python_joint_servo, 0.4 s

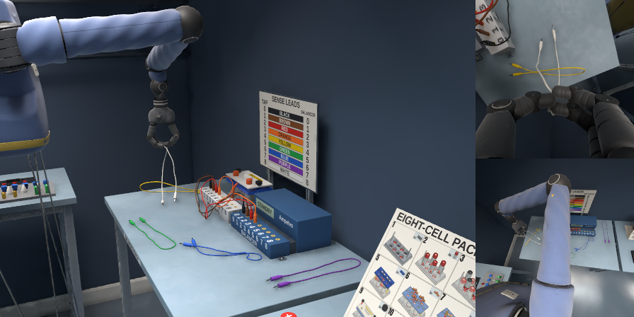R joints 97 2 -110 99 -69 3 34, 645 188 205, 1 1 -100, -89 46 -1, 0, tips 0 -9 159, 15 5 160, -15 5 160. Torso joints 930. Base. Camera 89 -1854 690, 39 89 -25, 91 -41 -2
arm.servo_j([1.696, 0.027, -1.921, 1.730, -1.207, 0.055, 0.602])
arm.gripper.move(0.000)
arm.move_thumb(0.000, -0.009, 0.159)
arm.move_index(0.015, 0.005, 0.160)
arm.move_middle(-0.015, 0.005, 0.160)
torso.move(0.930)
base.move(0.000, 0.000, 0.000)

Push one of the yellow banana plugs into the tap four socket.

arm.servo_j([1.797, 0.102, -1.850, 1.857, -1.267, 0.137, 0.568])
arm.move_thumb(0.000, 0.005, 0.149)
arm.move_index(0.015, -0.006, 0.153)
arm.move_middle(-0.015, -0.007, 0.153)
